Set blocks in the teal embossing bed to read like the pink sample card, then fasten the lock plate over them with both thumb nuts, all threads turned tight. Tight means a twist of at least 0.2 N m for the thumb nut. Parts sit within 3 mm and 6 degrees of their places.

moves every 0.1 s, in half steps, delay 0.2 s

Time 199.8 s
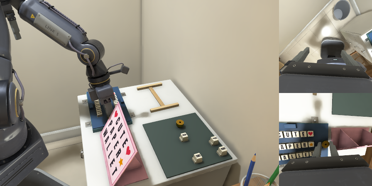C535 R477618377520596482537476410026e403517400 L369570446500600500589500455110e309489400

hold
R498492500
R496482501500502498500
R491470504504502503500
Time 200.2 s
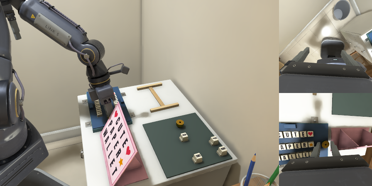C535 R477618377520596482537476410033e403517400 L369570446500600500589500455110e309489400

R488458510510502510500
R488448512518500522500
R488442512526498532500
R497454507523490529500
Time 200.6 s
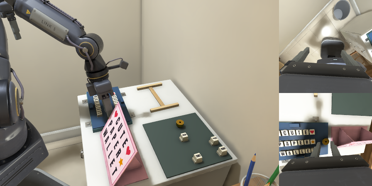C535 R476612378517597485537480409033e401514397 L369570446500600500589500455110e309489400

R512478502511476514500
R530498504503454505500
R548506505500428500504
R564506506500410500500
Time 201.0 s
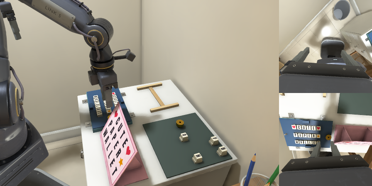C535 R475604380500600499546499411033e410503387 L369570446500600500589500455110e309489400

R568506507502402500500
R568506505502398500500
R569506501502396500500
R568506497500400500500
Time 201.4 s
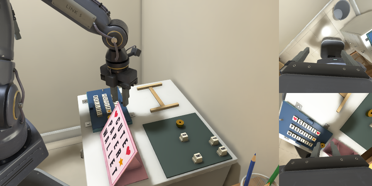C535 R487605382500600499588500453033e426499381 L369570446500600500589500455110e309489400

R569506491500398498500
R570506487502396498500
R568506485502398500500
R568506485500398500500
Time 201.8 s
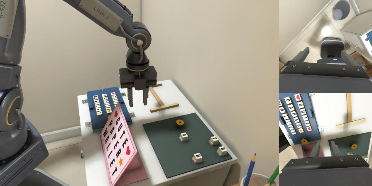C535 R502607381500600499596500527037e442498373 L369570446500600500589500455110e309489400

R568506485500398500500
R566506484502398500500
R566506484502396500500
R568506485500396500500
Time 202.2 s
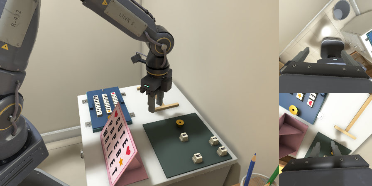C535 R517608378500600500553500585037e456502366 L369570446500600500589500455110e309489400

R564506486500400500500e549532487
R553516488500418500500e542532492
R536530491502442498500e535532497
R517532495502470498500
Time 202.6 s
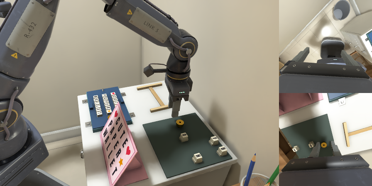C535 R531610375499600500481500598037e468508362 L369570446500600500589500455110e309489400

R507522497500488498500
R500510498
R496504499
hold
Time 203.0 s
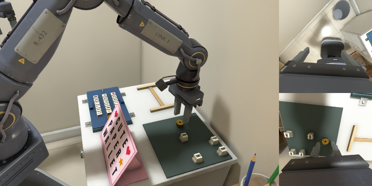C535 R537616374500600501454499589037e473513361 L369570446500600500589500455110e309489400

hold
hold
R496510497
R496520497
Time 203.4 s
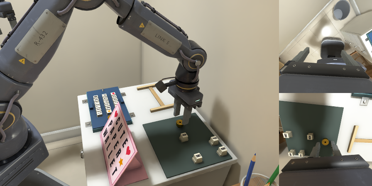C535 R537617374500600500454500589037e473513362 L369570446500600500589500455110e309489400

R496524499498500502500
R496520499498500502483
R498512500500500500500
hold
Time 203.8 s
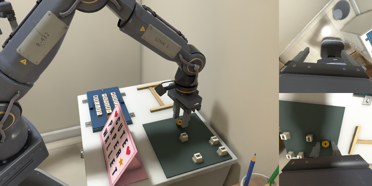C535 R536620374500600500454500589037e475515362 L369570446500600500589500455110e309489400

hold
hold
hold
R498494500500500500494
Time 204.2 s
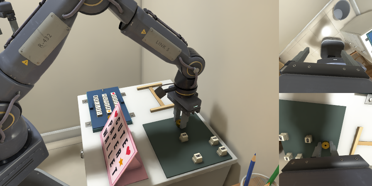C535 R536622374500600500454500589026e475516363 L369570446500600500589500455110e309489400

R498480500
R496460501500496500500
R482436511500474500500
R463426521500448500500
R445446534500420500500
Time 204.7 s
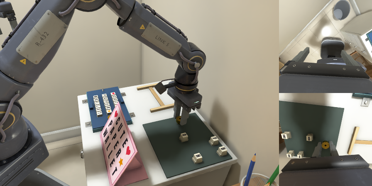C535 R536617374500600500452500588026e474514362 L369570446500600500589500455110e309489400

R435480542500404500500
R430498548500394500500
R427500549500392500500
R428498547500394500500
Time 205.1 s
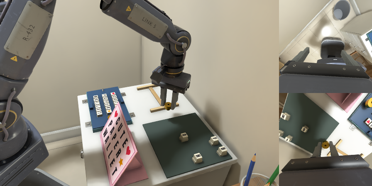C535 R524608382500600500410500544026e466505357 L369570446500600500589500455110e309489400

R428496547500392502500
R430498546502396502500
R430498548502394502500
R428498547500392500500
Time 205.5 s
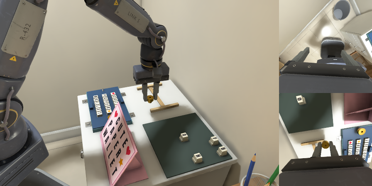C535 R509608392500600499405500468026e462501354 L369570446500600500589500455110e309489400

R430498548500394500500
R430498548502394500500
R430498546502396500500e494498511
R428498545502394500500
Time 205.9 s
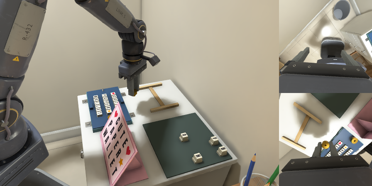C535 R494608403500600500457500410026e461500353 L369570446500600500589500455110e309489400

R428498545500396500500
R430498548500394500500
R430498546500394500500
R430498546500392502500
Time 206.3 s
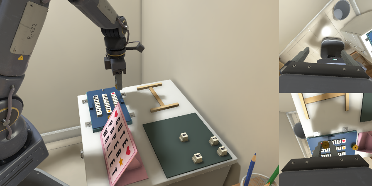C535 R480608413500600500532500405026e460500355 L369570446500600500589500455110e309489400

R432502544500400502500
R446514534502422500500
R463526523502448500500
R482526509502474500500
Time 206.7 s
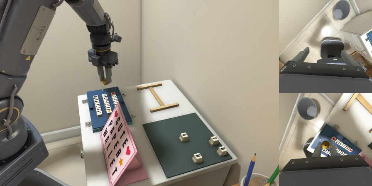C535 R465609423500600500588500453026e461502360 L369570446500600500589500455110e309489400

R496516501
R500508498
R500504498
hold
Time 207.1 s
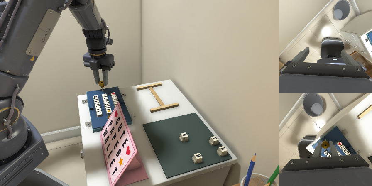C535 R462614425500600501595500469026e463505364 L369570446500600500589500455110e309489400

R500500500
R500500500
hold
hold
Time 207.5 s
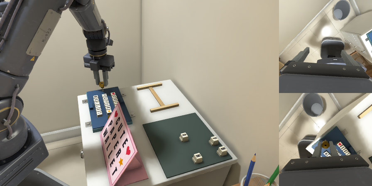C535 R462614425500600500595500469026e463505364 L369570446500600500589500455110e309489400

hold
R498500500498498500500
R498500502
R498504502
R498506498
R498508498
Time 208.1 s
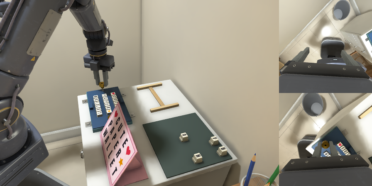C535 R462615425500600500595500470026e463506365 L369570446500600500589500455110e309489400

R498508498
R498506498
R498496500
R500492500
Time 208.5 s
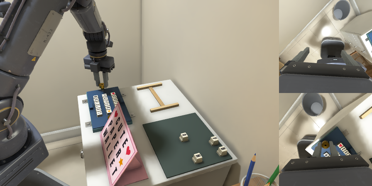C535 R462617425500600499595500470026e463506366 L369570446500600500589500455110e309489400

hold
hold
hold
hold
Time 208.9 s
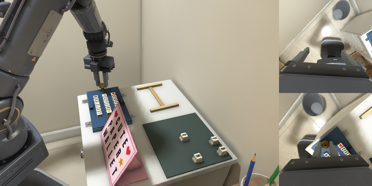C535 R462616425500600499595500470026e463506366 L369570446500600500589500455110e309489400

hold
R498502500
R498504500
R498506500
R498506500
R498506500
R498504500
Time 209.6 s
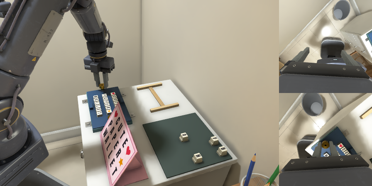C535 R462617425500600499595500470026e463507367 L369570446500600500589500455110e309489400

R498504500
hold
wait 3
R500504498
hold
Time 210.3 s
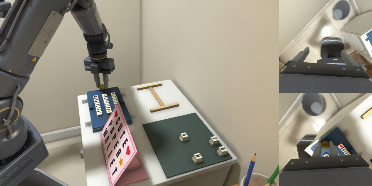C535 R462618425500600499595500470026e464507367 L369570446500600500589500455110e309489401

hold
R498502498
hold
R500504500
hold
hold
R500504498
R502504498
hold
R501504496
R499504496
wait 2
